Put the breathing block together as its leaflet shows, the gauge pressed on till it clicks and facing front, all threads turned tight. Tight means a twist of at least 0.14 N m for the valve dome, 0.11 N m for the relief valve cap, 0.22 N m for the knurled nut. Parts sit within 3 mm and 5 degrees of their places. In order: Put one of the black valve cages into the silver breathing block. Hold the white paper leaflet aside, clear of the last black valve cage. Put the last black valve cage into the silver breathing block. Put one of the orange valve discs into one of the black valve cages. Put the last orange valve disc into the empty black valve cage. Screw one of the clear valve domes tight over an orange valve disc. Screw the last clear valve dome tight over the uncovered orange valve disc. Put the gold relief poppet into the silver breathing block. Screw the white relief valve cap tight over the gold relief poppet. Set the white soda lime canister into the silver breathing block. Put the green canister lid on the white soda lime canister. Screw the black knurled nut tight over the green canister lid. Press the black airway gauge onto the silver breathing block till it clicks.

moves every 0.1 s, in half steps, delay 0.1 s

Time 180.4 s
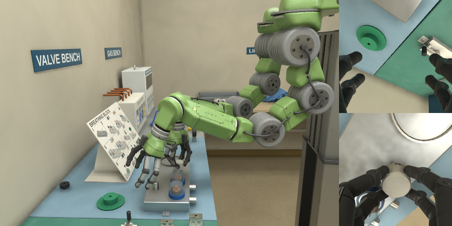C515 R505623496499600500585500553019t519484646i518519646m482519646r482484646e575574527 L470607444451587498539520410096t518556647i518444647m482444646r482556646e575573448

R503502502498610499500i501481492m502480492r502517493
R503502502498612499500i502481493m502481493r502517493
R503502502500612500500i502481493m502481493r502517493
R503502502500612500500i502481493m502481493r502517493
R503502502500612500500i502481493m502480493r502517493
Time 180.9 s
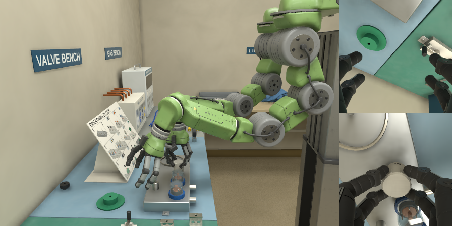C515 R505623496500600500589500455019t519484646i518519646m482519646r482484646e575571527 L470607444451587498539520410096t518556647i518444647m482444646r482556646e575573448

R503502502501612498500i502481493m502480493r502517493
R503502502501612498500i502481492m502480492r502517493
R505502503500612500500i502481492m502480492r502517493
R506502502500612500500i502481492m502481492r502517493
R504502501500612500500i502481492m502480492r502517493
